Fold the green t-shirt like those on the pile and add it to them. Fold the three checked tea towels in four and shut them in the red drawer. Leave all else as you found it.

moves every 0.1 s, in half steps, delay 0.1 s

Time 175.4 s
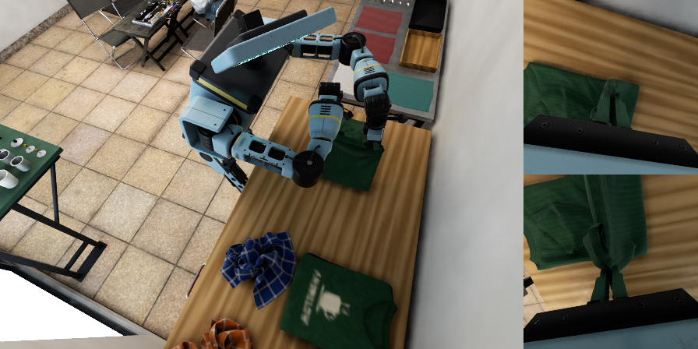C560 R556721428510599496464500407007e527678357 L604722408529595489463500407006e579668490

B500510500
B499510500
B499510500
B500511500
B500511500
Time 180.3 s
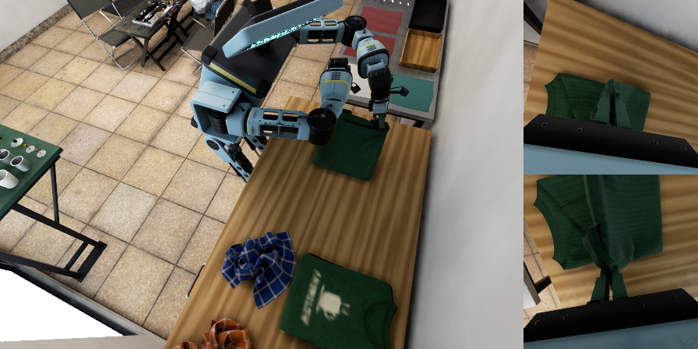C560 R569725458508598482463486408007e540673395 L617725438530592474463486408006e588673529

hold
R498500499 L501500498 B500500501
R499500494 L500500493 B500500503
R499500492499502502500 L497500488500502500500 B500500505
R498500489499504502500 L494500484500504500500 B500500507
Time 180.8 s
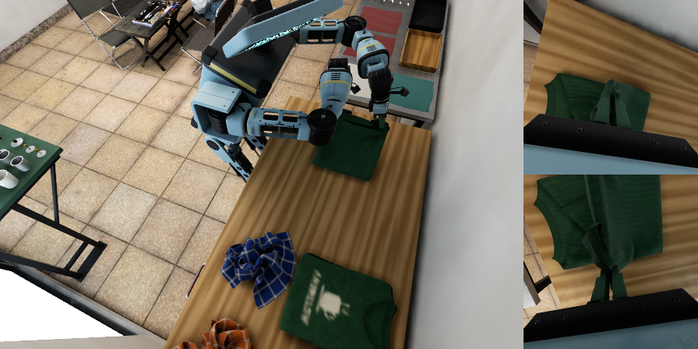C560 R569725458508598482464486408007e540673395 L617725438530592474464486408006e588673528

R498500486500504500500 L495500479500504500500 B500501509
R497500483500504500500 L494500474500504500500 B500501512
R497500480500506500500 L493500473500504500500 B500500513
R496500478500506500500 L491500469500506500500 B500500515
R497500473500506500500 L490500463500508500500e499494470 B500501517
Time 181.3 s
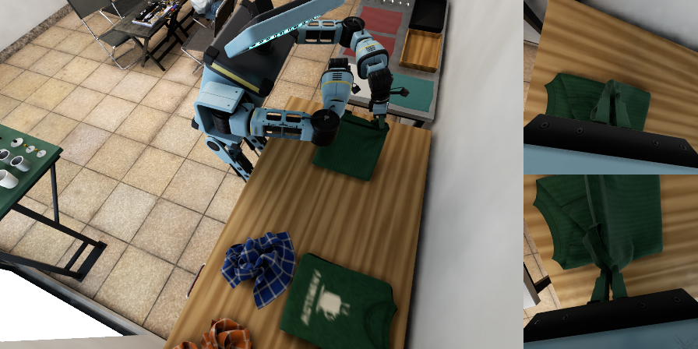C560 R569725458508598482464486408007e543673394 L617725438530592475464487408006e586673527

R495500472500508500500 L491500461498508499500 B500501518
R495500472500508500500 L492498460498508499500 B500501519
R495500469499508502500 L488500455499508502500 B500501521
R495500466499510502500 L488500452500508500500 B500500522
R493500468500510500500 L488500452500508500500 B500500522
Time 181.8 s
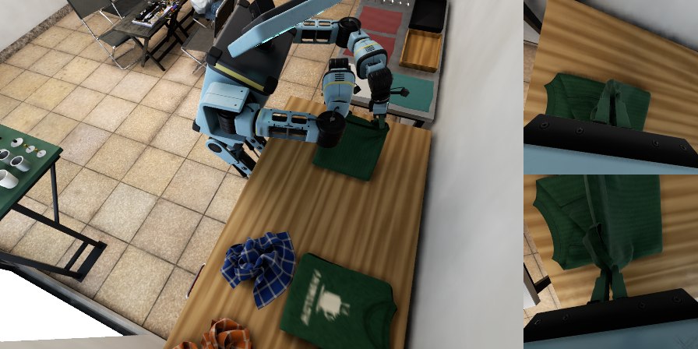C560 R569725458508598482464486408007e547674393 L617725438530592474464486408006e582673527

R493500465500508500500 L487500449500510500500 B500501522
R495500466500508500500e493494468 L486500451498510499500 B500501523
R495498466500510500500 L486500451498510499500 B500501524
R493498465499510502500 L487498449500508500500e493494458 B500501524
R494500464499510502500 L487500449500508500500e494494454 B500501523
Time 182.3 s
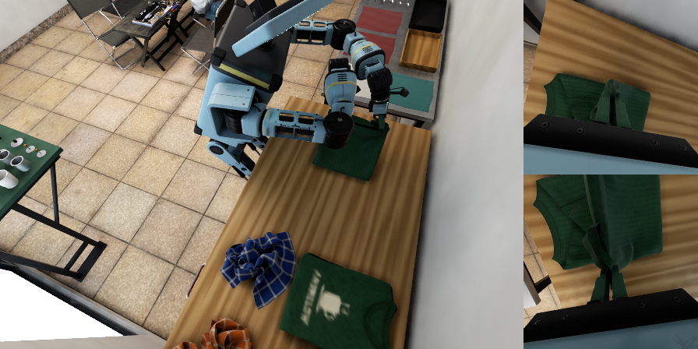C560 R569725458508598482463486408007e553674392 L617725438530592474463486408006e576674525

R495500466500510500500 L488500452500510500500e493498458 B500501522
R495502469500508500500 L487502453500510500500 B500501522
R495500469500508500500 L488498455498508499500 B500501521
R495500469498508499500 L489500457498508499500 B499500520
R495498472498508499500 L489500460500508500500 B499500519
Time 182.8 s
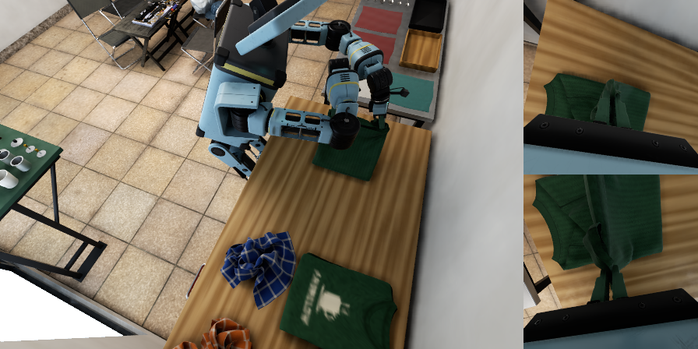C560 R569725458508598482463486408007e558674391 L617725437530592474463486408006e571674523

R496500475499506502500 L490500463500506500500 B500501517
R496500478499506502500 L492498467500506500500 B500501515
R497500480500506500500 L494500471500506500500 B500500514
R496500482500506500500 L494500474500504500500 B500500512
R497500483 L495500476500504500500 B500501510
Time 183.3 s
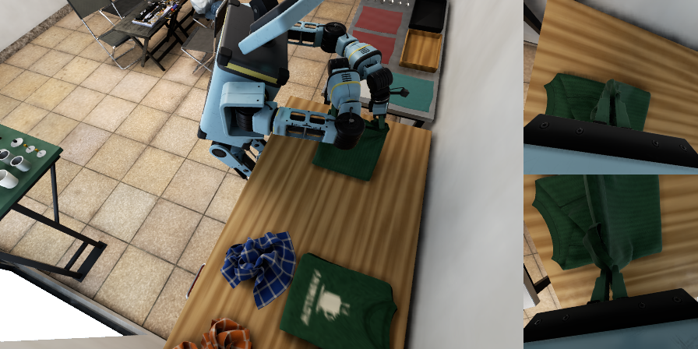C560 R569725458508598482463486408007e562674391 L617725437530592474463486408006e566674520

R498500489500502500500 L496500482 B500501508
R499500494500502500500 L497500490 B500500506
R499500494500502500500 L496500492500502500500 B500500504
hold
hold
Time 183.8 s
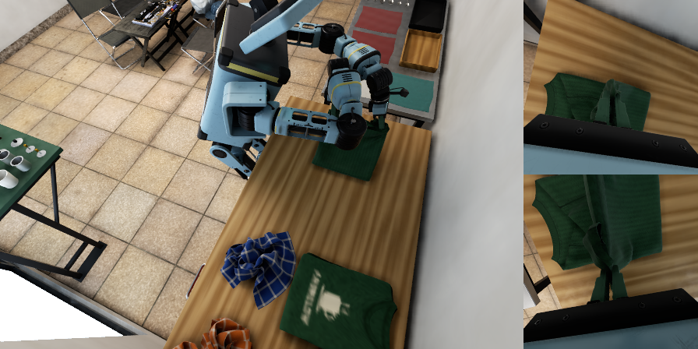C560 R569725458508598482463486408007e563674391 L617725437530592475463487408006e564674519

L502500501
hold
hold
hold
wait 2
Le500484500
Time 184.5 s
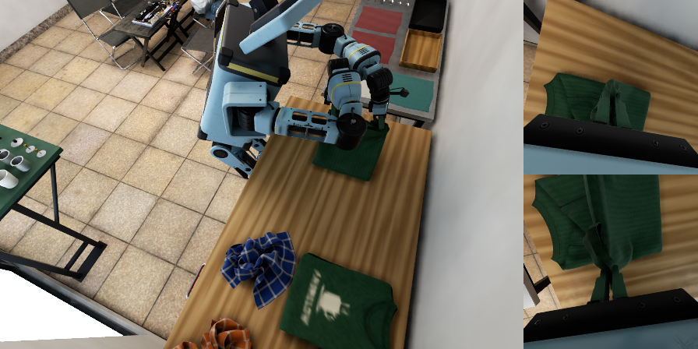C560 R569725458508598482463486408007e563674391 L617725437530592475463487408006e563674519

Le500474500
R500502503 L500500503
R505510514497500500500e506490516 L505510514496500505500
R512518524496500499500e508480533 L511518525494500508500
R518524533494500498500e508490543 L514526535491502509500
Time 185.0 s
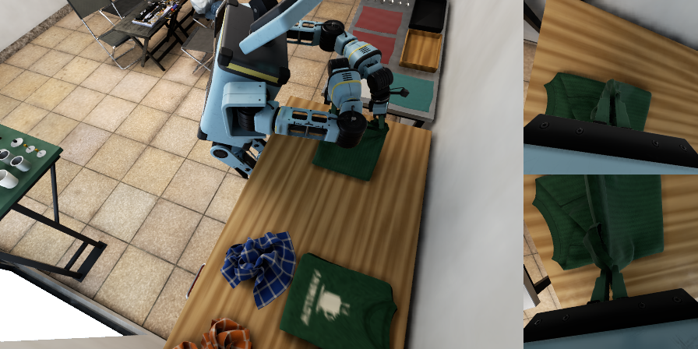C560 R570727460508598481463485408007e564674393 L618727439528592473464485408006e564672520

R519528538494498498500e508504550 L516528536490502510500
R518534540493498500500 L516534539489502512500
R521536540491498499500 L516540539489502512500
R522540538491498499500 L517542537488502513500
R520546537492500497500 L516544536489502515500
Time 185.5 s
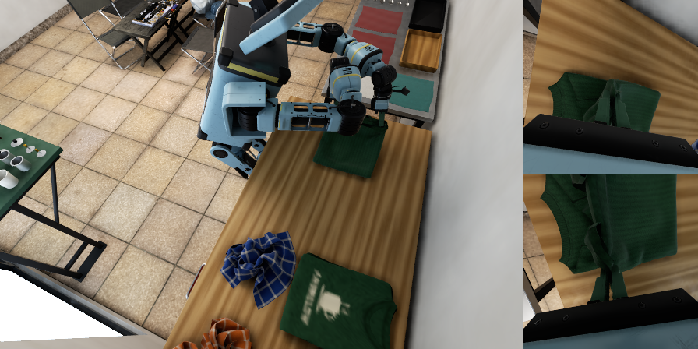C560 R575736470509596474464479409007e566675407 L622736450518592464464472411006e565680529

R518546533491498496500 L514546535491502513500
R515546531491498496500 L515548531491502513500
R515546528492498497500 L515546528492502511500
R514544522492498497500 L511544523493504510500
R512538518492498497500 L507538517493504510500
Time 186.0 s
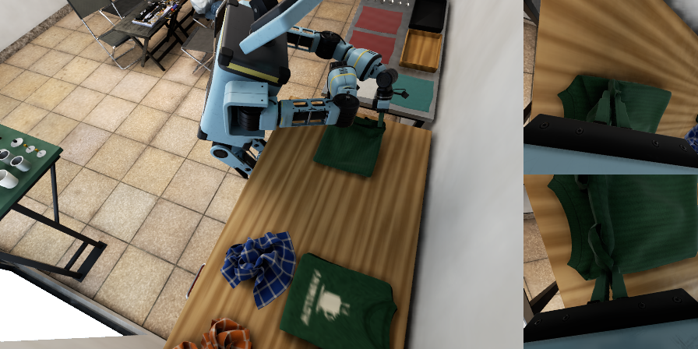C560 R580749479512593466465472411007e565682422 L626749458505590456466460415006e563689530

R508530513494498498500 L505532514494502508500e495506476
R504516508 L504516508e499498484
Le501500496
hold
hold
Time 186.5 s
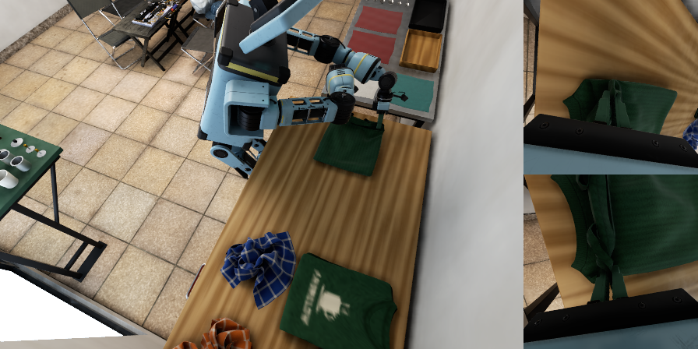C560 R581754481513592463465469412007e563685428 L627755461501588453467456417006e562692526

hold
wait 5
R500500500500500500528 L500500500500500500529
hold
hold
hold
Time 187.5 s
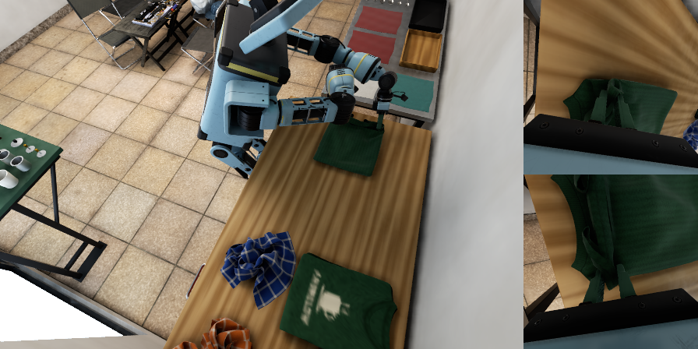C560 R581754481513592463465469411030e563685428 L627754461501588453467456416022e562692526

hold
hold
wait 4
Le503490500
hold
R503500507501500498503 L504498508500500500503e504486501
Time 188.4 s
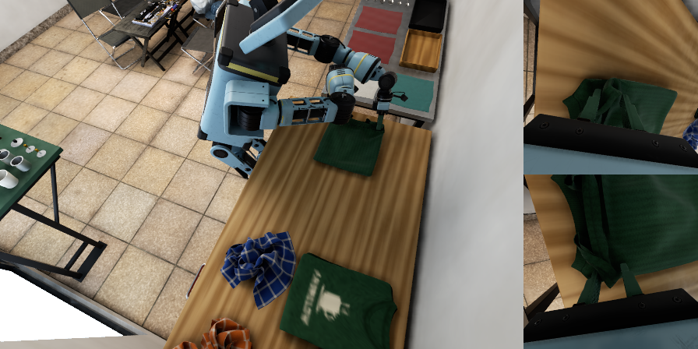C560 R581754481513592463465469412035e563685428 L627755461500588453467456417035e562691526

R512500528504500498500 L511502525503500500500e504486508
R517498544507500497504 L520498541507500497500e505486514
R514496542510500497500 L517498544508500496500e506490516
R509484529512500497510 L514492539510500497509e504486518
R500460517514500498500e508474486 L507482527514500495500e505478521
